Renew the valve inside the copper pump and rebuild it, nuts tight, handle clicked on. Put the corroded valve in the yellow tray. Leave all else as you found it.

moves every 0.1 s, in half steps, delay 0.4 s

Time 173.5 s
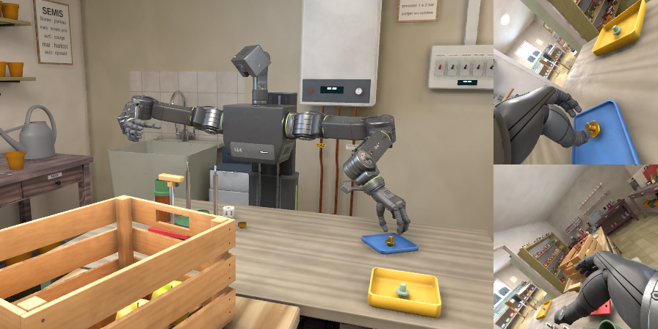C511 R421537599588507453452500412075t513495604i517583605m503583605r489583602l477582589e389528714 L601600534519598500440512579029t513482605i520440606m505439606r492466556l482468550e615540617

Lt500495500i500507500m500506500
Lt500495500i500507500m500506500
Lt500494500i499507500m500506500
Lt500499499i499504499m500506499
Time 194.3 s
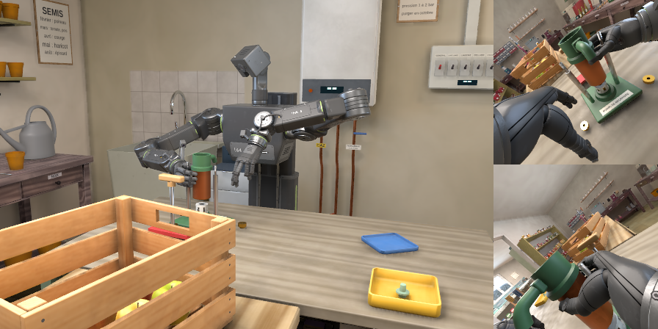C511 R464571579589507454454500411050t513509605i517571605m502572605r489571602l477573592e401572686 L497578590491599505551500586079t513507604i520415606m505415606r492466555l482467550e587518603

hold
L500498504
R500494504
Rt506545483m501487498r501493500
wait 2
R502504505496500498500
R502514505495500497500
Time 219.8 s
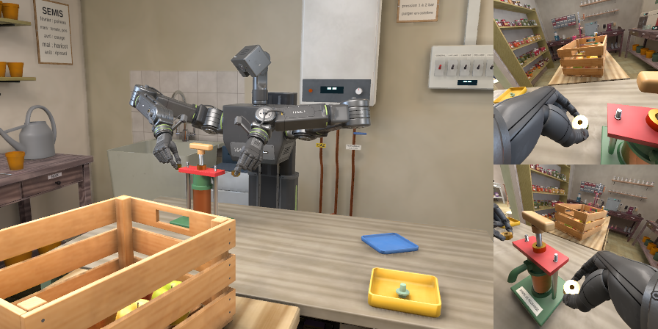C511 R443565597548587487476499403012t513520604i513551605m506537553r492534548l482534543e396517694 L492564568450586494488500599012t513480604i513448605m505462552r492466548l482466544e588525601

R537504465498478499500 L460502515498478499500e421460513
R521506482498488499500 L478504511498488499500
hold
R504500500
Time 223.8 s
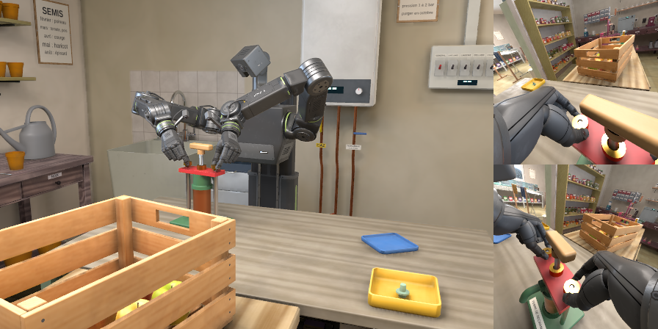C511 R453562585549587495492498400012t513520605i513552605m506538552r492536547l482535542e402518679 L477562571453587485471502596011t514479604i513448605m505462552r492466548l482466544e562498608

R504496509497588501500e549466463 L499498497500586500500
R504498509497588501500e562468451 L499498497502586501500
R507498508499588502500 L497498496501586503500
R508498506501588503500e589468438 L497498496501586503500
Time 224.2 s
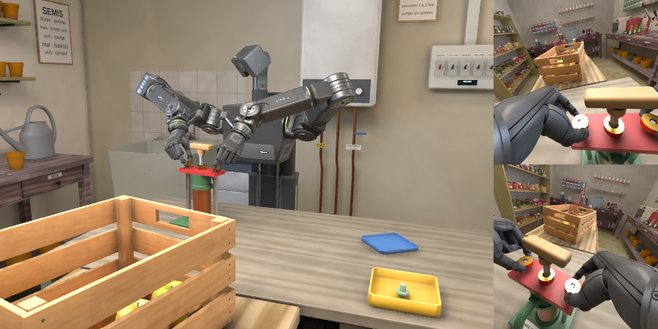C511 R453562585543587475450499413011t512522604i513554606m506538552r491536547l482535542e407507681 L477562571451587507516502599011t514479604i513448606m505462552r492466548l482466544e574506604

R508496506501588503500e597474436 L497498496501588503500
R509498505502588501500e609474440 L496498498501588503500
R509498505502588501500e622474445 L496498500503588504500t499487497i503517495r500499499l500499499
R509498505502584501500e632474452 L496498503503584504500
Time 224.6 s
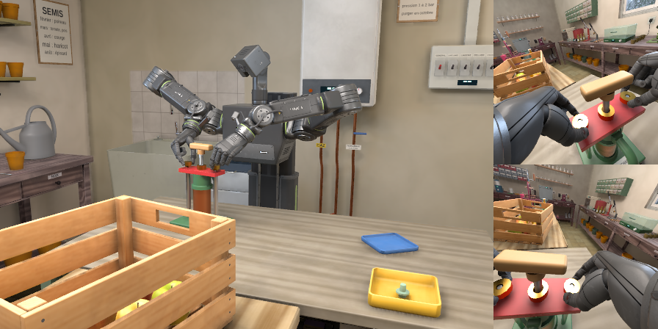C511 R453562586521586454410498456011t513522604i513553606m506538552r491536547l482535542e420499672 L477562571464587532568501574011t514478604i513447606m505462552r492466548l482466544e579518600

R510498503502578501500e632482459 L496498503504580502500
R510498503502564501500e618492470 L498498504502566501500
R508498502500548500500e597498479 L498498504502550501500t499488497i502517494r499499500
R508496502499528502500e561502487 L500498504500530500500
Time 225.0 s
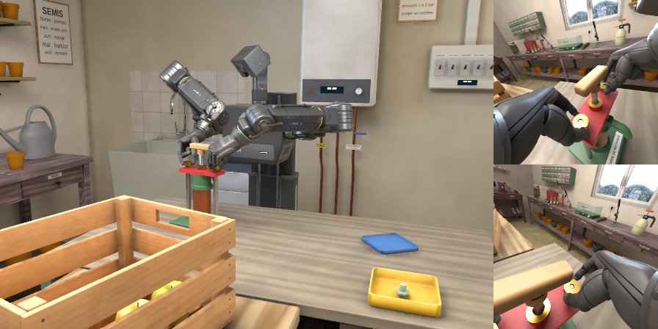C511 R453562586499587450400498500012t513521604i513552606m506538552r491536547l482535542e434496664 L476562571481587545593502536011t515478604i513447606m505462552r492466548l482466543e573528596

R506498501499514502500e531504492
hold
hold
hold
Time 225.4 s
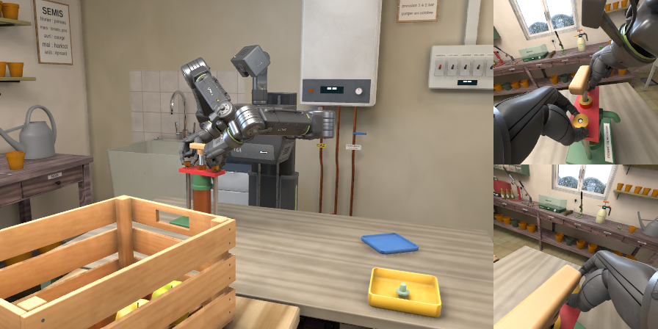C511 R453562586481587454407498536012t513521604i513552606m506538552r491536547l482535542e454493659 L476562571498587550600503500011t514478604i513446606m505462552r492465547l482465543e559533594

L504498502500500500500
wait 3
Rt501507498i502490497 Lt499493498i501511497
R504498502501498498500t500501500i500498500 L504498502503500499500t500499500i500502500
R504498502503494499500t500499500i500501500 L504498502503496499500t500501500i500499500
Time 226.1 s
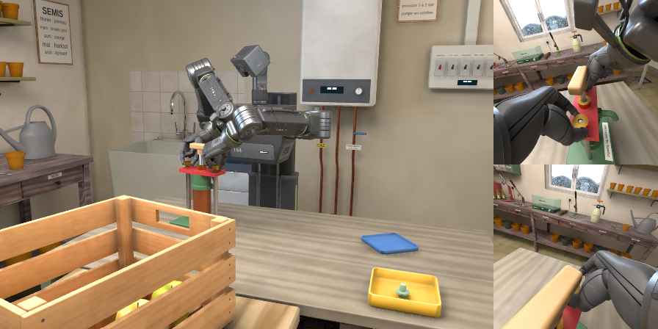C511 R453562586478586454408498539012t512521604i513552606m506538552r491536547l482535542e458493659 L476562571499587549600503497011t514478604i513447606m505462552r491464547l482465543e556533594

R504498502502488501500t500498500i500501500e481502501 L504500502503490499500t500502500i500499500
R503500504500478500500t500498500i500501499e465500506 L503500504501478498500t500502500i500499499
R500500504500466500500t500497500i500501499e444500511 L504498505500466500500t500503500i500499499
R496498503500448500500t500494500i500507499m500499503r500499502l500499502e427494523 L504498505500448500500t500507500i500492499m500501503r500500501l500500501
R494498503500432500500t500496500i500508499m500498506r501498503l500498504e410494534 L506498506500432500500t499505500i500491499m500500505r500501503l500501503
R494500503500418500500t500499500m500499507r500498505l500499503e393500543 L506498506500418500500t499502500i500494499m500500505r501503504l500502505
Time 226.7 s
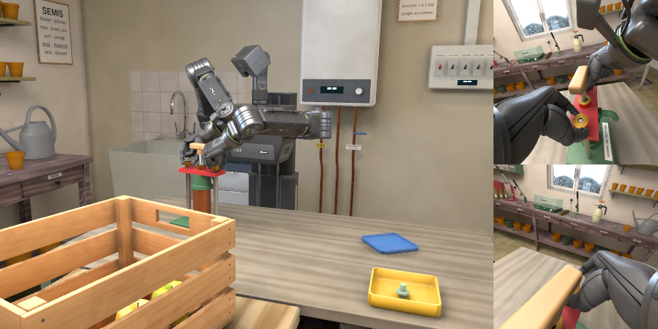C511 R454562586480587454406497535015t512519604i513556606m506538552r491536547l482535542e456492659 L476562571498587550600502500014t514479605i513443607m505462552r491464547l482465543e558533594

R494500503501410498500i500502500m500499506r500499503l501499505e367526547 L505498507500410500500i500499500m500500505r500501505
R492500503499406497500i500499500m500500504e357542551 L504498509500406500500i500502500m500500505l500500503
R488498501498406499500m500500503r500500502 L503498508499406502500m500501504r500499503l500499502
R489498499498406499500 L503498511501408503500r500500502l501500501e505406537
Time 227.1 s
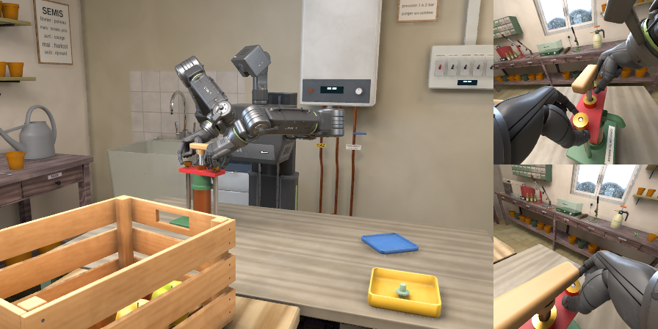C511 R454562586496587451400497504022t512515604i512563605m506536556r492535549l481533545e441491665 L477562571483587546595502532023t513485605i513436605m505463556r491465549l482466544e572529596

R494498499498408499500l500500501 L503498511502410501500r500500502l501500501e491442522
R496500498500408500500r500500502l500500501 L504498509502408501500m500500501e476468508
R495500497500406500500e432558534 L502496505499406502500r500500501l500500501e457476500
R494500494498406499500r500500502 L500494504497404501500
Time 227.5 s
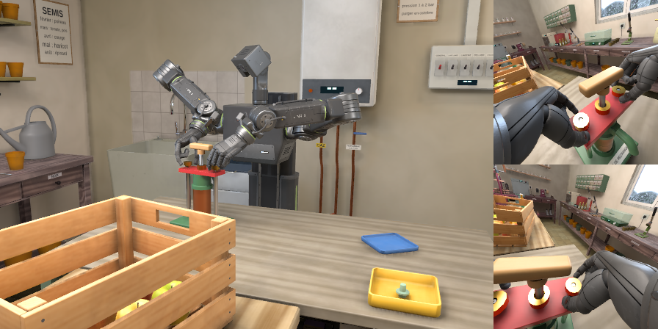C511 R453562586520587455410498457021t512516604i512563605m506536561r491534552l482533549e424496671 L477563571464587532568502573021t513484605i513437605m505463561r491466553l481467548e579518600

R492498494497408496500 L497496505497406501500
R493496492497410496500 L495498509498406499500e395458510
R497496492499408497500 L497498510498404499500e377442528
R501498494499408497500 L498498508499406497500e363430550
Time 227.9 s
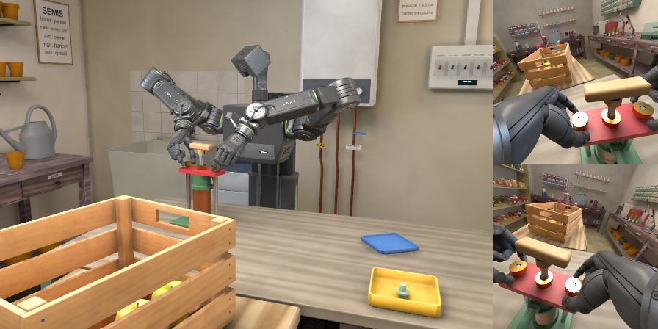C511 R454563586540587473447498415021t512516604i512563605m506536562r491534554l482533550e411502680 L477563572451587510521501598021t513484605i513437605m506464562r491466555l482467549e577509603

R504498497499412497500 L498498508499412497500e364440557
R505498498497426496500 L498498508500426500500e384460552
R507498499496442498500 L498498508500440500500e408478542
R507498499498462499500 L500498504500462500500e440490527
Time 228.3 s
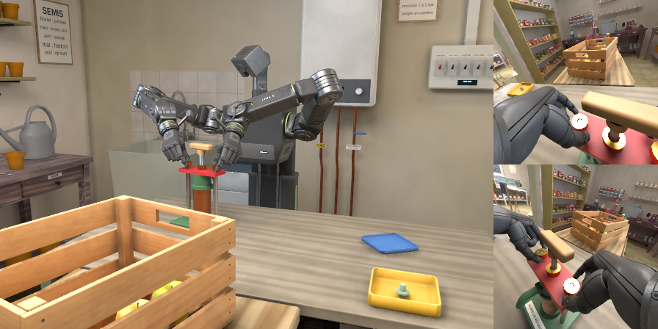C511 R453562585549587498498499400021t512516604i512563605m506536562r491534555l482533550e402519679 L477562572453587482466502594021t513484605i513437605m506464563r492466555l482467550e561502605

hold
hold
hold
R501500503
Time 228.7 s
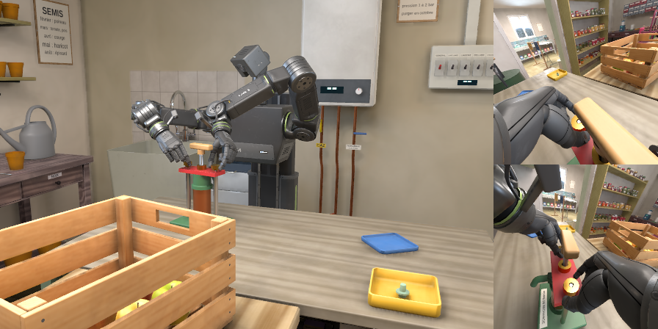C511 R453562585546586520543498410021t512516604i512563605m506536562r491534555l482533550e405531669 L477562572467586462428502569021t513484605i513437605m506464563r492466555l482467550e542493614

Rt500501500 Lt500498500i500501500
Rt500504500i500496500 Lt500495500i500505500
hold
Rt500504500 Lt500495500i500505500
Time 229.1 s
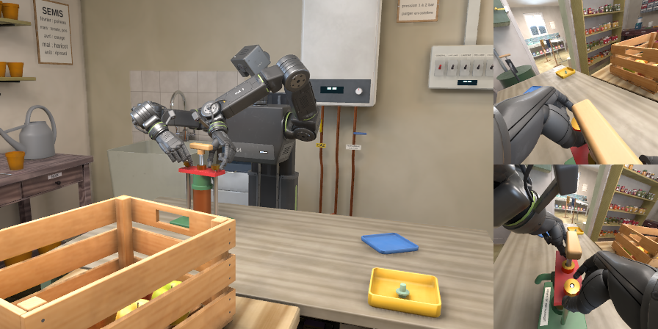C511 R453562585544586524551498414021t512516604i512563605m506536562r491534555l482533550e407532667 L477562572470587460422502563021t513484605i513437605m506464563r492466555l482467550e538492616

R502498501499502502500t500503500i500496500 L504500502500502500500t499500500i500505500
R502498501499506502500t500503500 L504500502500504500500t500501500i500505500
R502498501500510500500t500503500i500496500 L504498502500508500500i500505500
R503498504500518500500t500499500i500496500 L504498502500518500500t500497499i500502499
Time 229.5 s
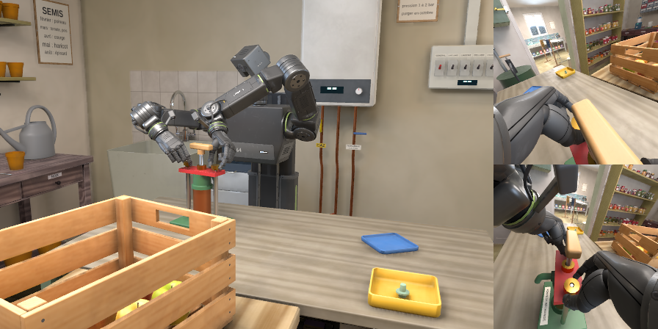C511 R453562585544586524551498414016t512519604i513559605m506536562r491534555l482533550e407532667 L477562572470587460422502563015t513480605i513442605m506464563r492466555l482467550e538492616

R502498505500528500500 L504498500500530500500t501492498i501506498m500500499r500500499l501500499
R502500505500548500500t500502500i500499500 L505500498500548500500m500500497r500500497l501500498
R501500507500564500500t501508499i501495499m500500499r500500499l500500499 L505498498500564500500t500494499
R503498508500580500500t501513497i502490497m500500497r500500497l501500498e484426555 L505498498500580500500t500493499m500500497l500500498e610536454
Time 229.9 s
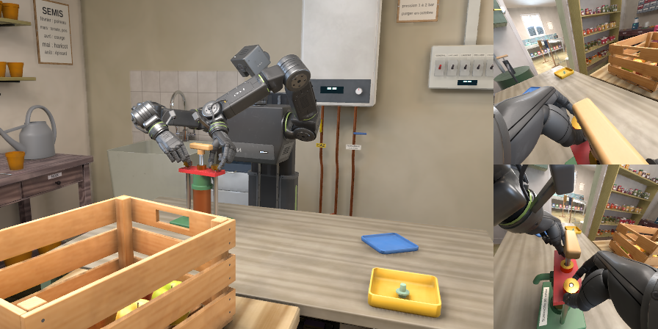C511 R453562585545587521546498411013t512521604i513556605m506536562r491534555l482533550e406532668 L477562572468587462425502567014t513481605i513445606m506464563r492466555l482467550e540492616

R504498509500588500500t501513496i502488496 L505498498502588501500t499492499i501507499m500500497r500500498l500500498e632570439
R504498509500592500500t502513497i502487496m500500497l501500498 L507498495501592503500i501510497r500500498
R506498510500590500500t502513497m500500497r500500498l501500498e541394517 L506498492499592502500t500492498i502513496m500500497r500500498l501500498
R505498512500592500500r500500498e544424498 L504500493499592502500t500490497i502513496r500500498e592556481
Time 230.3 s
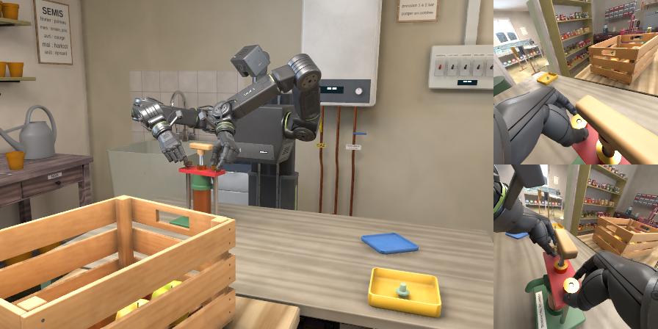C511 R453563585549587508519498402011t512522604i513555605m506536562r491534555l482533550e402528674 L477562572459587472447502585012t514479604i513446605m506463560r492466553l482467548e547492614

R507498508498594499500i501488496m500500497r500500498l500500498e545452479 L502500496500592500500t500488497m500500497r500500498l500499498e576564481
R506496506497596501500e555462461 L502500496502594501500r500500498
R507496504497596501500m500500497r500500498l500500498e566466447 L500498496501596503500t499489497m500500498r500499498l500500498
R507498504499596502500e580468438 L499498493501594503500m500499498l500499499
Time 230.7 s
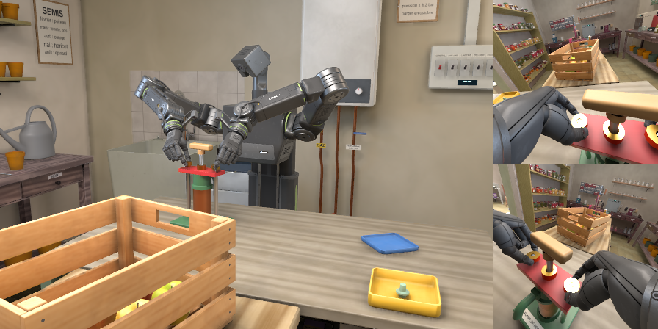C511 R453563586546587482467499406010t511523604i513555605m506536558r492534552l483533547e406509681 L477562572451587498499502600011t514478604i513446605m506463557r492466551l482467546e569502606

R509498505499598502500e599468432 L497498494501594503500
R510498503502598501500i502487496m500501499r500501498l500501499e607476430 L496498495501596503500i502514496r500499499l500499499
R510498503502598501500e619478434 L495498497503596504500
R510498503502594501500e633478441 L496498500503594504500
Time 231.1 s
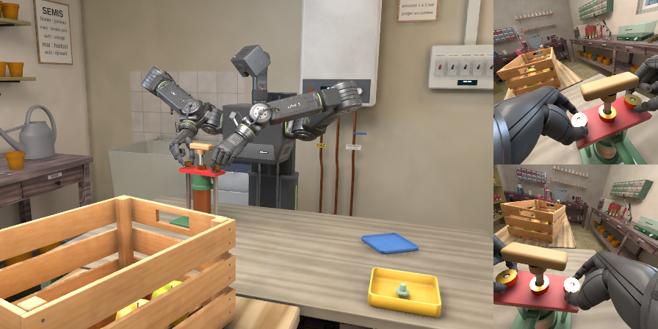C511 R453563586527586458417498444010t512523604i513555605m506536554r492534550l482533545e417500674 L477563572460587528558501581010t514476604i513445605m506463554r492466548l482466544e580515601

R508498502501590503500e637482450 L495498502503590504500
R509498500501576503500t504513497i502488497m500501499r500501499l500501499e629490462 L496498503503576504500
R509498500502560501500e610498472 L495498504502560501500
R506498501500538500500e577502482 L497498505502538501500
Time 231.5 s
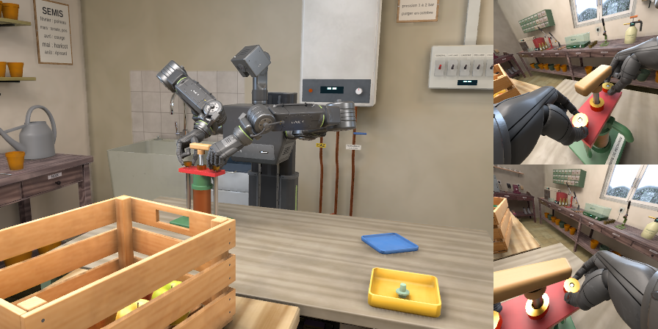C511 R453563586503587450400498491010t511523604i513554605m506537553r492534548l482534544e431496666 L477563571478587543590501544010t514477604i513445605m506462553r492465547l482465543e575527597

R504498500500520500500 L499498506501520498500
L500498504503508499500
hold
hold
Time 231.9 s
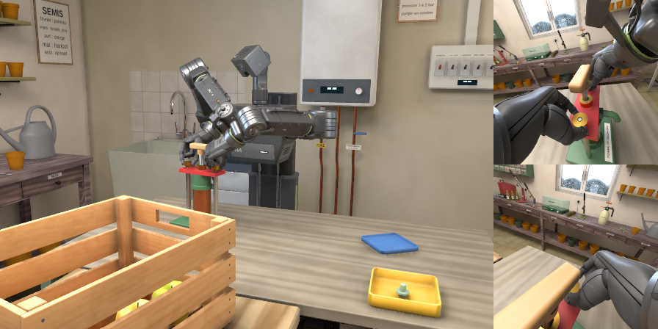C511 R453563586481587453406498533011t511523604i513554605m506538552r492535547l482535543e453493659 L477563571497587549600503502010t514476604i513444606m506462553r492465547l482465543e561533594

R501498503500500500500 L501498503500500500500
hold
hold
Rt505514496i502489496r500501500
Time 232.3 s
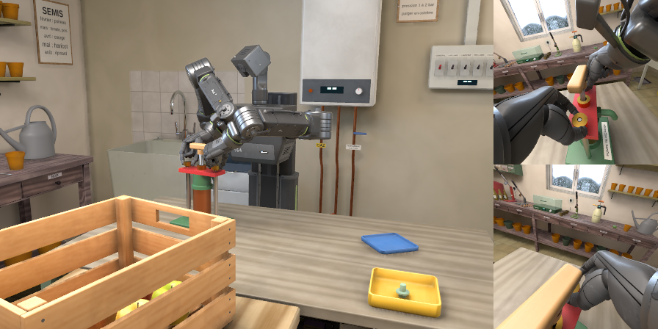C511 R453562586479586454408497538011t511523604i513554605m506538552r492535547l482535543e458493659 L477562571499587550600503497010t513476604i513444606m506462553r492465547l482465543e556533594

hold
R502500501t503507498i501495498 Lt500496499i501507498
R502500501503500499500t499500500i500500501r500499500 L500500504501500498500t499500500i500500501
R504498502503498499500t500499500i500501500r500499500 L500500504501498498500t500501500i500499500
R504500502503494499500t500499500i500502500 L500498504501494498500t500502500i500499500
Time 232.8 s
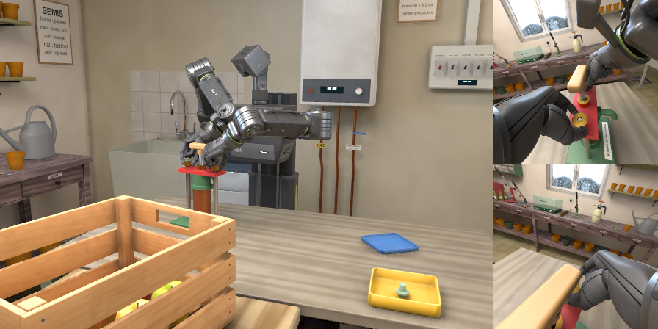C511 R453562586479586454408498538011t511522605i513553605m506538552r492535547l482535543e458492659 L477562571499587549600503497010t513476604i513444606m506462553r492465547l482465543e557533594

R504500502501484498500t501498500i500502500e476502503 L500498504501484498500t500503500i500499499
R501500503501474498500t500497500i500502500e458500507 L502498505503472499500t500503500i500498500
R497498505501458498500t501495500i500506500m500499504r500500502l500500502e431500515 L503498506500458500500t500505500i500495499m500501503r500501503l500500502
R495498504500440500500i500507500m500499505r500499503l500499503 L504496505500440500500m500500505l500501503
